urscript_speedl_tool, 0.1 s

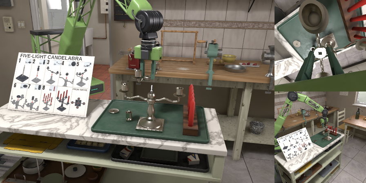R 49 308 1023, 0 100 0, 91 0 -40, 37. Base. Camera 511, 0 34 94, 100 -1 0

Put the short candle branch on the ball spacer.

speedl(in_tool([-0.033, 0.021, -0.015, 0.00, 0.00, -0.62]), a=5)
rq_move(184)
set_base([0.000, 0.000, 0.00])
